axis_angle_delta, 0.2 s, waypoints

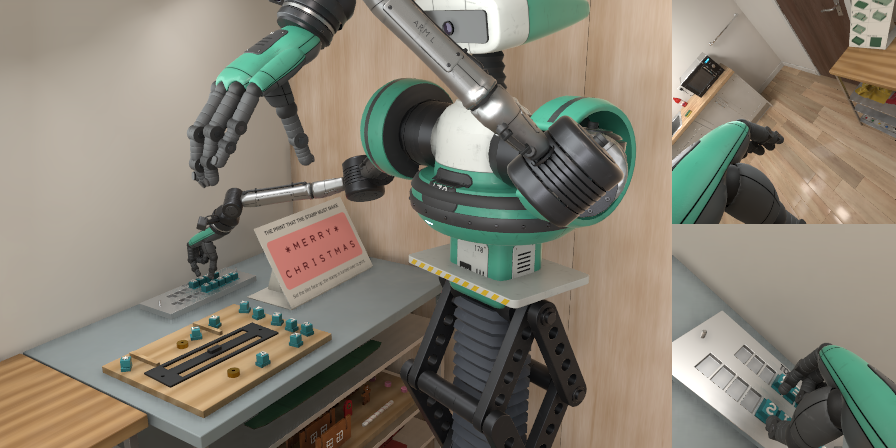R 246 -761 71, -1 0 -100, 46 -89 -1, 15, tips 15 26 124, 15 68 126, 7 43 74, -10 40 66, -22 39 59. L 562 248 575, 0 0 -100, -100 0 0, 96, tips 15 12 123, 21 -106 124, 4 -106 125, -13 -107 122, -28 -104 102. Base. Camera 875 903 728, -51 -81 -29, -84 54 -3

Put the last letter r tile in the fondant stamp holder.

right position: 0.5 1.5 1.0; rotation: 0.02 -0.01 1.00 15.5; gripper: 1.5; thumb: 0.0 -0.1 0.0; index: 0.0 0.0 0.0; middle: 0.0 0.0 0.0; ring: 0.0 0.0 0.0; little: 0.0 0.0 -0.1
left position: 0.0 0.0 0.0
base: 0.0 0.0 0.0
